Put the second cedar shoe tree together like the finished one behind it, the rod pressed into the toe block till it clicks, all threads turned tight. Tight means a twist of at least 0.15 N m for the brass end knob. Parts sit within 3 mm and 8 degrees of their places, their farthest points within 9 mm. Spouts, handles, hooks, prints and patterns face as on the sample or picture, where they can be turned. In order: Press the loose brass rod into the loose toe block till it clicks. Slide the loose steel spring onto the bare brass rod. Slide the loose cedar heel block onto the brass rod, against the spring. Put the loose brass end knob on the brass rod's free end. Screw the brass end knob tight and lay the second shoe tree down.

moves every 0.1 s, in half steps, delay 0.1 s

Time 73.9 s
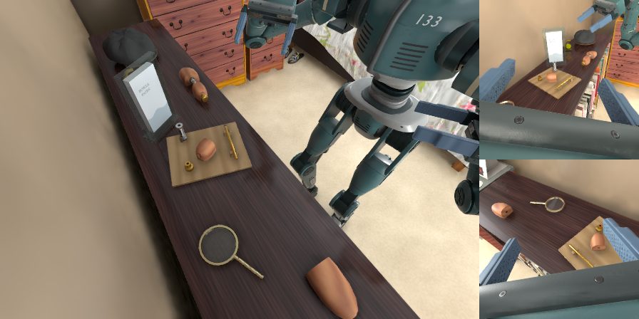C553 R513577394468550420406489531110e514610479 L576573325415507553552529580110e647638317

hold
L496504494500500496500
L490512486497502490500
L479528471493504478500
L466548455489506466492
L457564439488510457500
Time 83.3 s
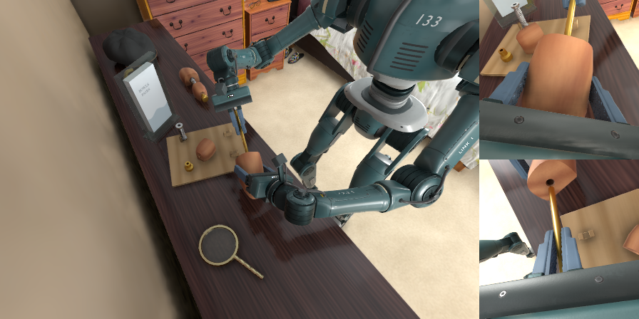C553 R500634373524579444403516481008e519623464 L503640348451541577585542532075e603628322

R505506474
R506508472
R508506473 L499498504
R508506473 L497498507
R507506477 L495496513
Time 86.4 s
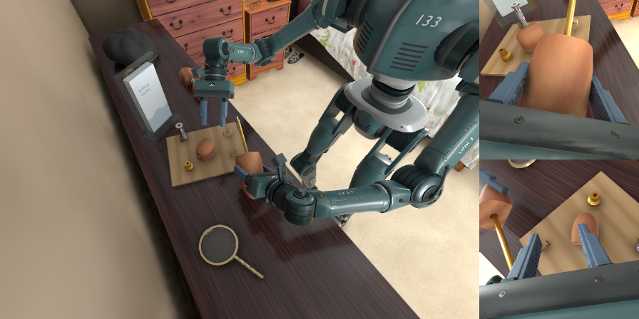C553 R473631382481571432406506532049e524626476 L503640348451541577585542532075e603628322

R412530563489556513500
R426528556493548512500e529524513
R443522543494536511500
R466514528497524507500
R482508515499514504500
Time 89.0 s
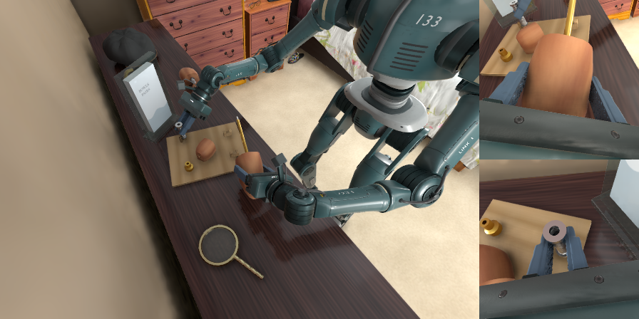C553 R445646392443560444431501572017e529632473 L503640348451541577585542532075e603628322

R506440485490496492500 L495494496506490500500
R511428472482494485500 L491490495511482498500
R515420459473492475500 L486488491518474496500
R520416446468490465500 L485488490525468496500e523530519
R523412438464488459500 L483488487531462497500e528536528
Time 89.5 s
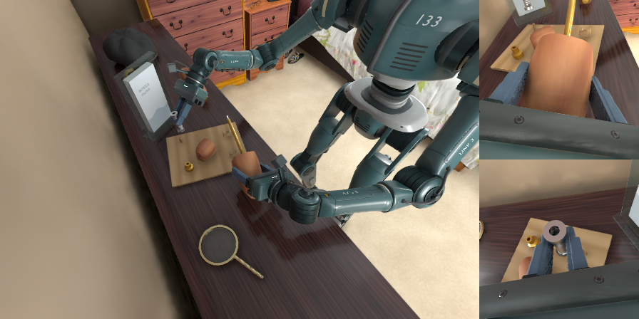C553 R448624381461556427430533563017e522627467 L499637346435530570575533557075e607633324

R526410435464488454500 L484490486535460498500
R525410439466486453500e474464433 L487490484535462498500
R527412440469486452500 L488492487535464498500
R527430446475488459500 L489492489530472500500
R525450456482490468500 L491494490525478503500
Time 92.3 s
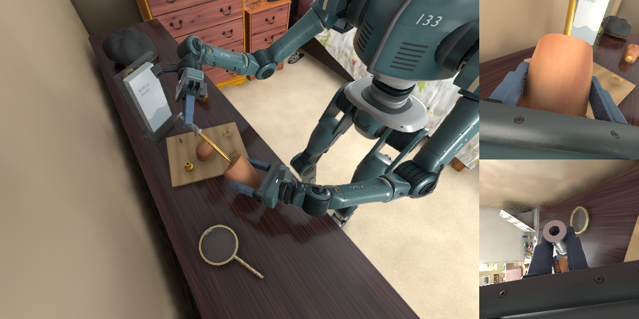C553 R465606357497540408452580536017e520622447 L495635342412508548548505588075e616642335

R530526483e522526493
R541536477
R547540473
R549542471
R549542471
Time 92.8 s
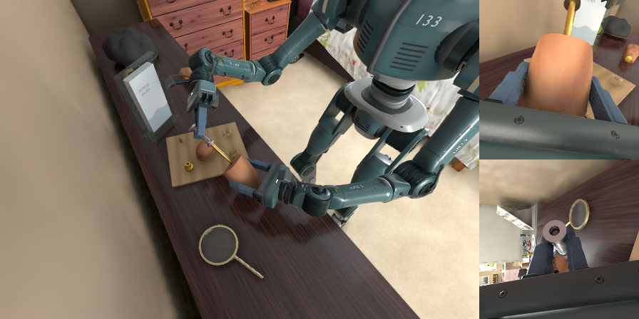C553 R475615352497540408452580536017e527630446 L495635342412508548548505588075e616643335

R546538474
R536532479
R527524485
R516514491
R508508495
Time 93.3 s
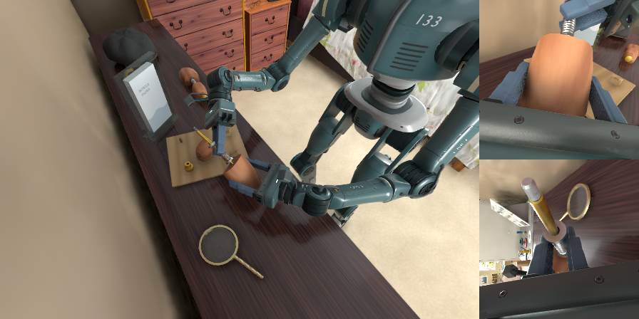C553 R485624346497540408452580536017e533635445 L495635342412508548548505588075e616643335

R503502497
hold
hold
R502500501500500500515
hold
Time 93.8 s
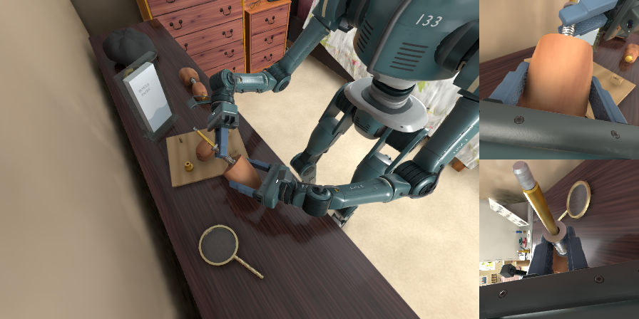C553 R486624345497540408452580536022e533636445 L495635341412508548548505588075e616643335

hold
hold
R500500504500500500518
R505498510
R509496521502500501500
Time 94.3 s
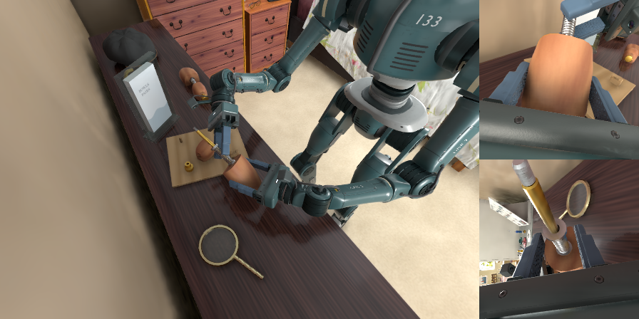C553 R487624346497540408452580536050e534636446 L495635342412508548548505588075e616643335

R515494535
R515496546507498505500e505508532
R509502550515494512500e494500532
R497508548525490520536
R481514544533488527500
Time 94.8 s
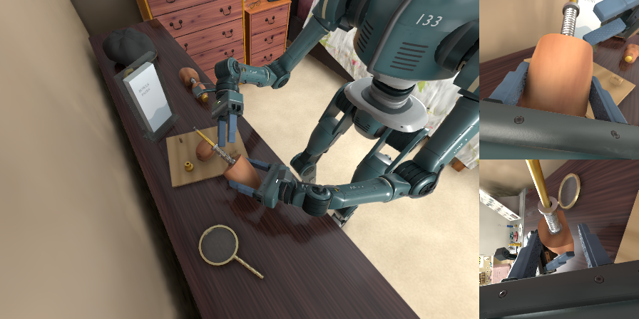C553 R488625359496553415441568545059e532636455 L495635342412508548548505588075e616643335

R470520540539486532500
R461524541544484536500
R455526545544482536500
R453528551544482536500
R453528551542484535500
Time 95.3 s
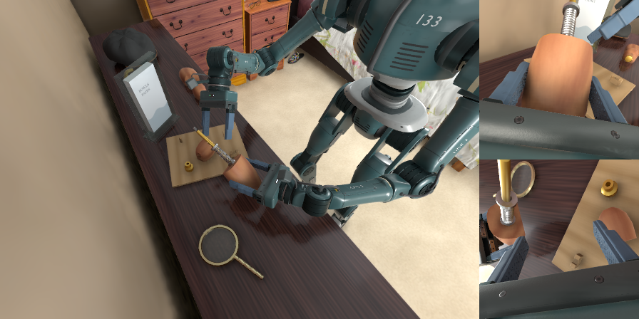C553 R478631370487578438420528552086e520625460 L495635342412508548548505588075e616643335

R457526548538488529500e481476510
R467520537528492521500
R478514526519494513500
R488506515508496507500
R496504505
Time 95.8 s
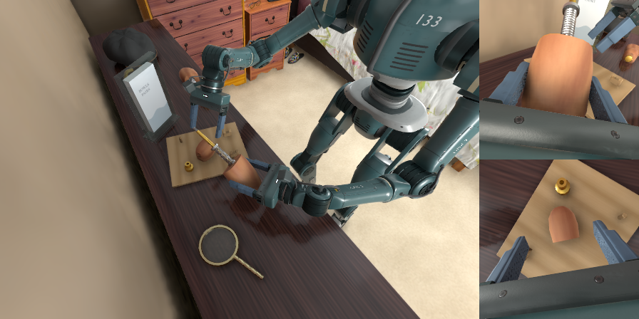C553 R470636379476586456413500549086e517620463 L495635342412508548548505588075e616643335

R500502500500500500500
hold
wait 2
R501506498
R500516496
R496530492
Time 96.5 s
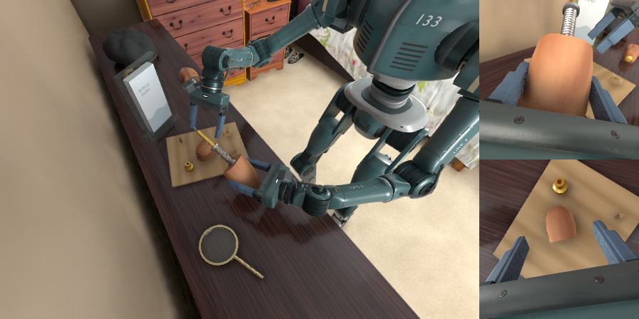C553 R470637379476586456413500549086e518621463 L495635342412508548548505588075e616643335

R493542489
R493552489
R493556489500500500483
R495550490
R495540490
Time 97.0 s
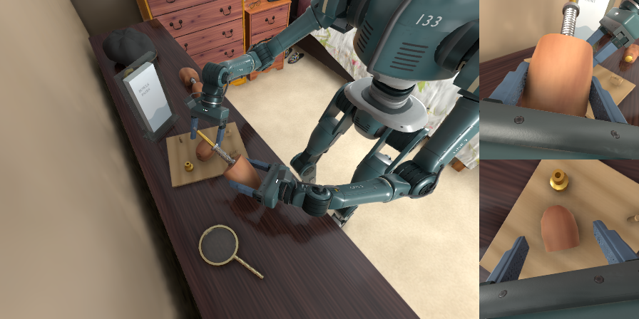C553 R468651376476586456413501549075e520624461 L495635342412509548548505588075e616643335

R496532492
R498524495
R499512497
R498504499500500500476
R500502500
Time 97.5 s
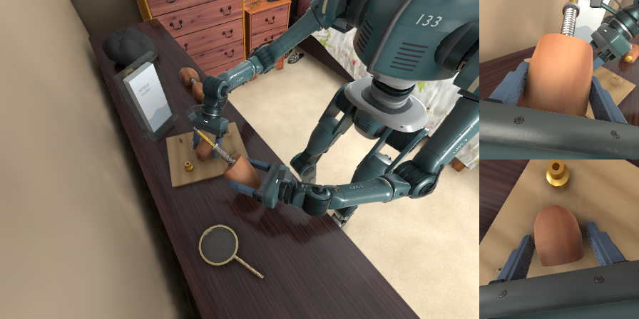C553 R468657374476586456413501549069e521626460 L495635342412508548548505588075e616643335

R501502498
hold
hold
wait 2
R500494500
R500484500
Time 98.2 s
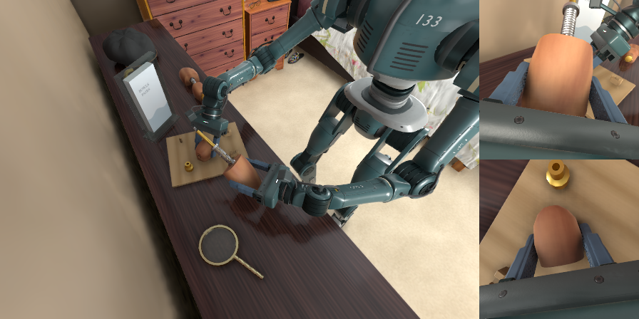C553 R468657374476587456413501549053e521626460 L495635342412508548548505588075e616643335

R502464501502502501500
R506446502506504502500 L500496500
R517428506516508504500e484478481 L499492497500498500500
R528416511526516505500e477468470 L496490494501496498500
R539404510534526511500e460436464 L496488492501494496500
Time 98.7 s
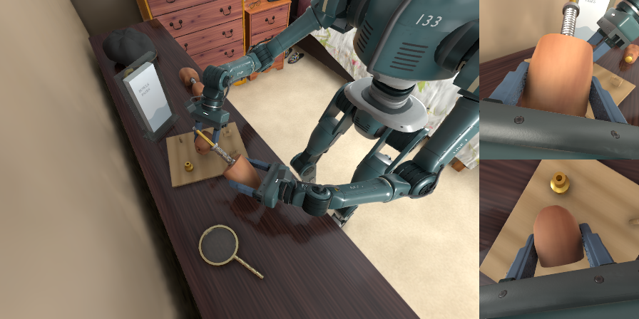C553 R470643375472589465415495553053e517620456 L495634341412509547547504588075e615642334

R545400510541532515500e448404455 L496488492502492494500
R540398508539536521500e454392446 L496490492500490494500
R533404504534538523500e465384440 L496494492500490494500
R517406489526540529500e475364435 L498492493503490493500
R499406474516542538500e490352436 L497492490504488491500
